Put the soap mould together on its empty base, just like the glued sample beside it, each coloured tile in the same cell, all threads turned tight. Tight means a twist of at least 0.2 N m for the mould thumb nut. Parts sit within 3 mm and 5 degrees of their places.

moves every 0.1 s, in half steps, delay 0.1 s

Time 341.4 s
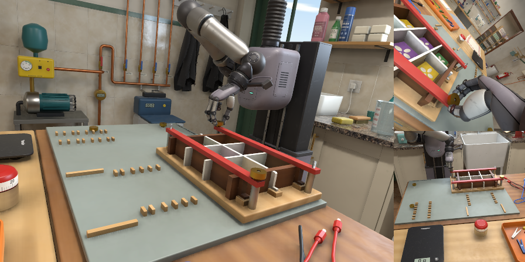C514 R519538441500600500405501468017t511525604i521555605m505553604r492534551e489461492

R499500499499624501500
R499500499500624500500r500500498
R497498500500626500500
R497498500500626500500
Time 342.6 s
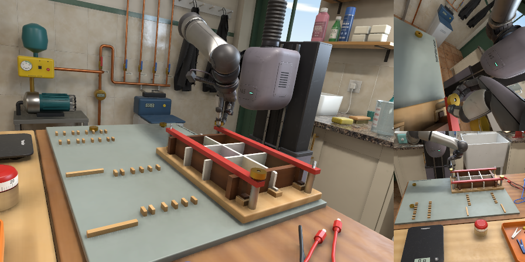C514 R520538441499600501542500591018t512524604i520555605m505553604r491536547e490471483

R497498505499626499500e422536586
R497498505499626499500e434518594
R498498504499626499500
R500498506499626499500
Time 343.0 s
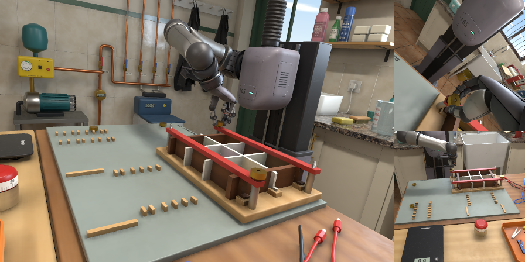C514 R519538441499600501593501536018t511524604i520555605m505553604r491536547e477476497

R500498506497626500500
R501500504497626500500
R501498504497620500500t508525491
R503498506499582499500
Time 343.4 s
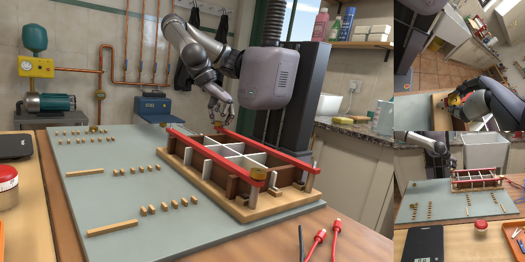C514 R519538441499600501592501460017t511524604i520555605m505554604r491536547e474468512

R501498504499542499500
hold
hold
hold
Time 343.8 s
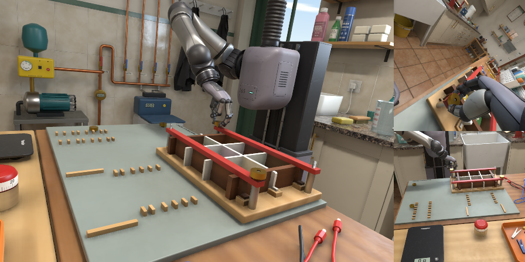C514 R519538441500600501571501429017t512525604i520556605m505554605r491536547e478458516

R504498504499496501500t506518494i498489497m500493498
R504498504499490501500t502506498i499496499m500497499
R504500504499476501500t500499500i500501500m500501500
R504500504500456500500t500498500i500502500m500502500
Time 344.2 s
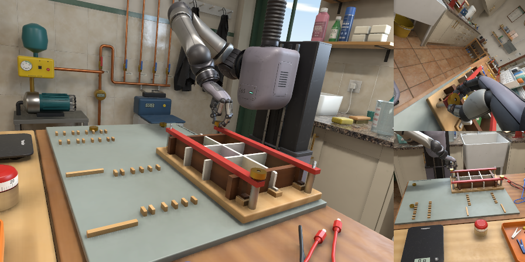C514 R519538441500600501572501431018t512524604i520557605m505554605r491536547e478458516

R504500504500424500500t500497500i500503500m500503500
R501500501499396499500t501496500i500504500m500503500
R500500500499378499500i500502500m500502499
R500498497499374499500
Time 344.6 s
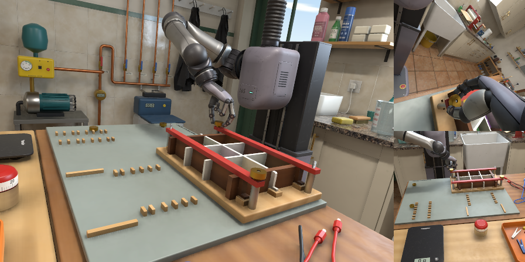C514 R519538442499600501594501465026t512521604i520560606m505558605r491536547e473470512

R501498499500372500500t500498500i500499500m500501500r500499503
R503498500500372500500t500499500r501498505
R503500500501372499500r501498506
R503500500501372501500r500499505
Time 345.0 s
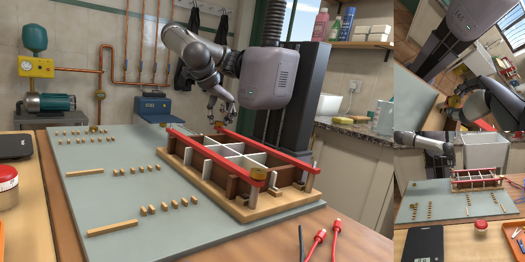C514 R519538441500600500591500542029t512518604i520560605m505560605r491535549e476479497

R503500500501372501500r500500504
R501498499501372501500
R500498500501372501500e559466452
R500498500499372501500e560440468
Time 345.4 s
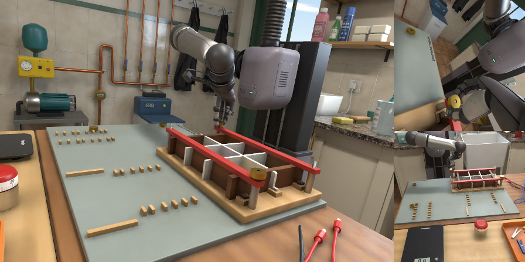C514 R519538441501600500533499594029t512518604i520560605m505560605r492534555e486480483

R501500501499372501500e556430482
R501500501500372500500e544438493
R501500501501372501500
R499498501501372501500
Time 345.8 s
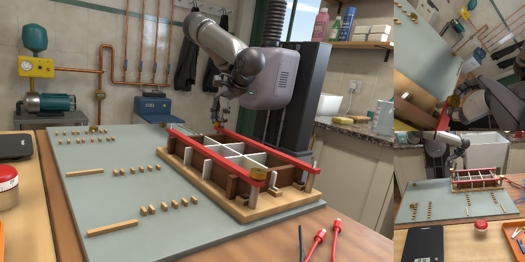C514 R519538441500600500455500589029t512518604i520560605m505560605r492534555e496470479

R500498500500372500500
R500498500501372499500
R501498501501372499500
R501498501500372500500
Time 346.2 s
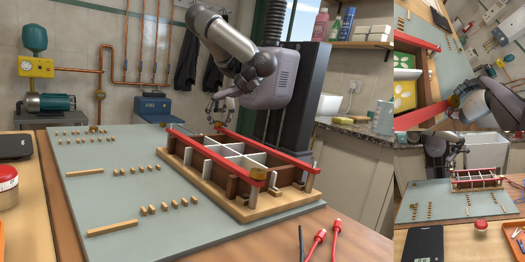C514 R519538441500600500404500529029t512518604i520560605m505560605r492534555e495464483

R501498501500372500500
R501500501500372500500
R501498501500372500500
R501498501501372499500
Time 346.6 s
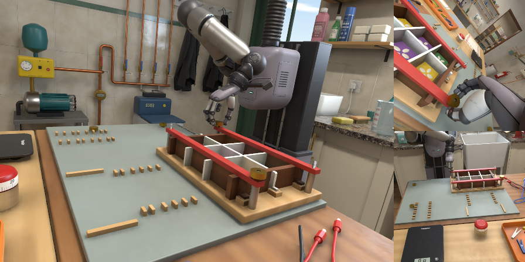C514 R519538441500600501413500452029t512518604i520560605m505560605r492534555e487460494

R500500500501372499500
R500500500499380499500
R500498497497418500500e468520566
R500498497497460500500
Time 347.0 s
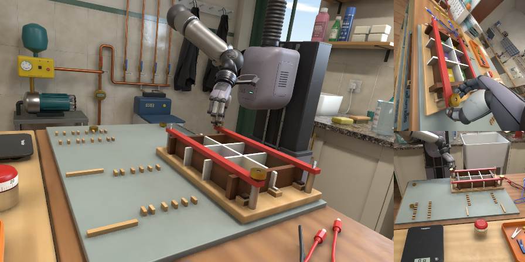C514 R519538442500600501473501404029t512518604i520560606m505560605r492534555e477462512

hold
R501500499501498499500
hold
hold
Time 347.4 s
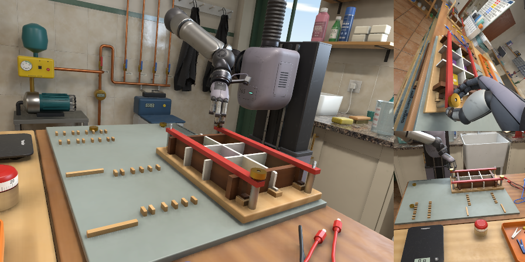C514 R519538441499600500491500400029t512518604i520560606m505560605r492534555e475464516

hold
R501498499500502500500t500504500i500495500m500497500
R501500499500506500500t500510500i500494500m500490500
R501500499500514500500t500507500i500494500m500495500
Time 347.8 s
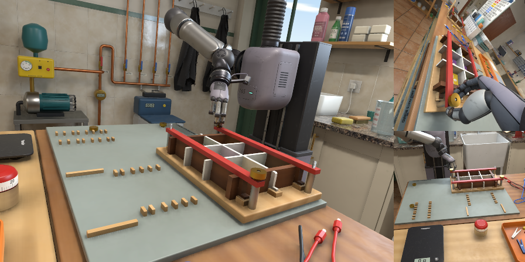C514 R519538441500600500490500400026t512520604i520558606m505558605r492534555e475464516

R501500499500524500500t500501500i500500499m500501500
R501500501501542501500t501508497i499494498m500497498r500500499
R501500501501564501500t503518494i499490497m500491496r500500497
R501500499500588500500t503521493i498487497m500488496e535486428
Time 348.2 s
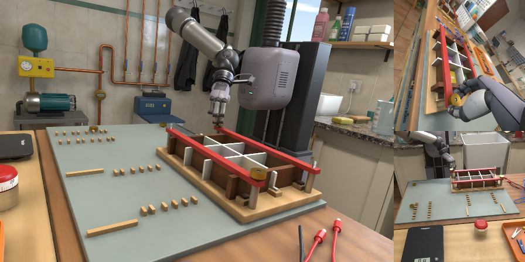C514 R519538441500600501472501404021t512524604i520557605m505557605r492534555e476463513

R501500499499608501500t502515495i498489497m500491496
R500500500499618501500i498491497m500492497r500500498
R500498500500620503500t502518494i498490497m499491497r500500498
R500498500501620501500t502521492i498489496m499490496r500500498
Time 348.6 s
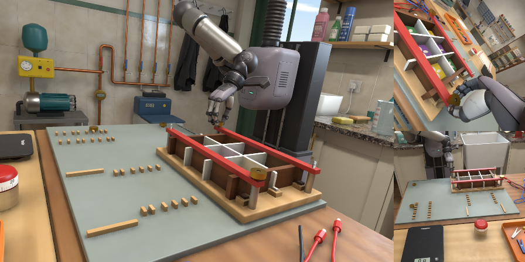C514 R519538441500600500419501441019t513523604i520555605m506555605r492534552e484460499

R500498500501622501500t503524491i498488496m499489496r500500498
R499500501499622501500r500500498
R500498503500622503500r500501498
R500498503500620503500r500501498
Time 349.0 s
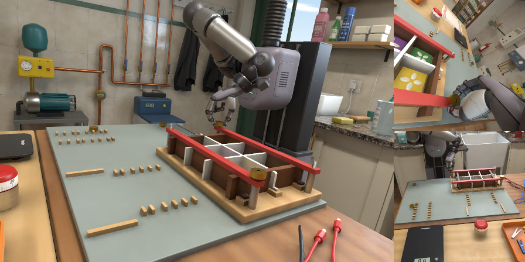C514 R519538441500600500401500513019t513523604i520555605m504555605r492534549e493462486

R500500503500620500500
R500500503499620501500
R500498503500620500500t502524491r500501499
R500498503500620500500
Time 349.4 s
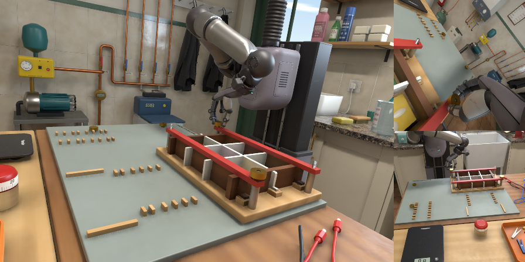C514 R519538441500600500437500578019t513523604i520555605m504554605r492535548e497467480

R500500503500614500500
R500498503500580500500
R500498503500540500500
hold
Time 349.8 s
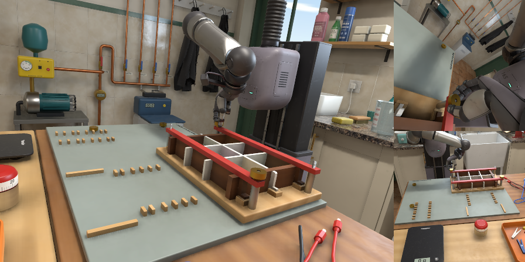C514 R519538441500600501493499600018t512523604i520554605m504555605r492536547e495471479

hold
hold
R501500504499542501500
R501500504499588501500
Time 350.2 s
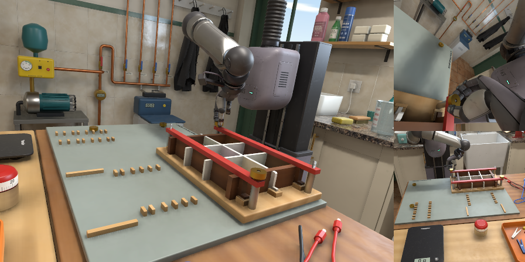C514 R519538441500600501497499600018t512523604i520554605m504555605r492536547e494471480

R501500504499618501500
R500498503500620500500e439518555
R501498504500584500500
hold
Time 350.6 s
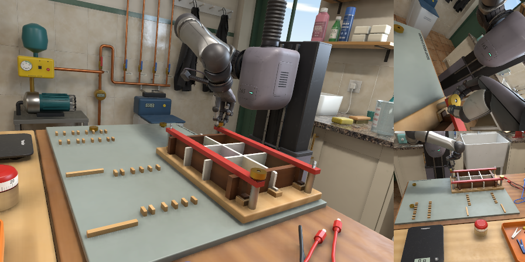C514 R519538441499600501560500580018t511524604i520554605m504555605r492536547e488472485

hold
Rt505524491i499490497m500489495
hold
R503498503497508500500
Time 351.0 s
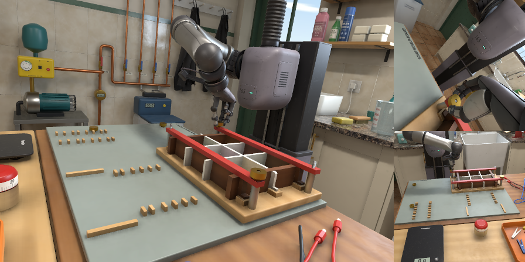C514 R519538441500600501568499573018t510524604i520554605m504555605r492536547e484473488

R503500503497544500500e470514532
R503500503499586501500e447524564
R501498501499616501500e438520587
R501498501497618500500
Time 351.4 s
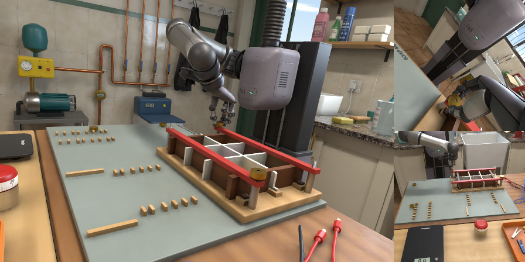C514 R519538441499600501588500547018t510524604i520554605m504555605r492536547e480475493

R501498501499584499500t507524491
R501498501499542499500
Rt511523491m500488495
hold
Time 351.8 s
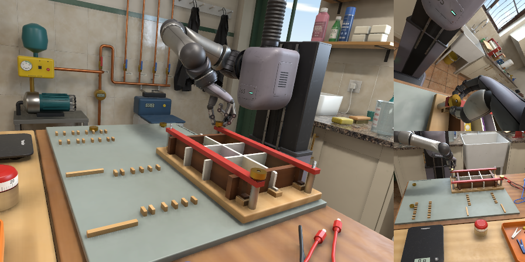C514 R519538441500600501600500502017t507525603i521553605m504556605r492536547e474475504

hold
R503498500499530501500
R503498500499560501500
R503498500499580501500t511523491i497489496
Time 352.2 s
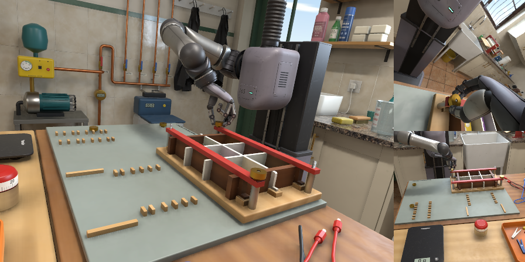C514 R519539441500600501600500493017t509525603i521554605m504556605r492536547e474474506

R503498500500578500500
R501498499500554500500
R501498499
hold
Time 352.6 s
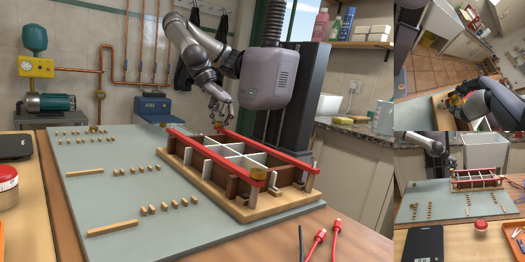C514 R519538442500600501589500454017t509525603i521553605m504556605r492536547e474467513

Rt512523491m501487494
R500498497500502500500
R500498497500506500500
R501498499500528500500e506480513
R501498499499548501500e513464521
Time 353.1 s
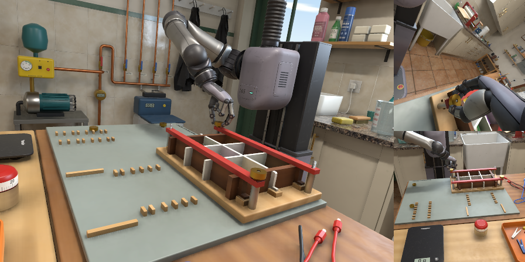C514 R519538441500600501588500452018t510525604i521553605m506556605r492536547e474467514

R501498499499542501500t513523490m499486494
R501498501500524500500
R501498501
hold
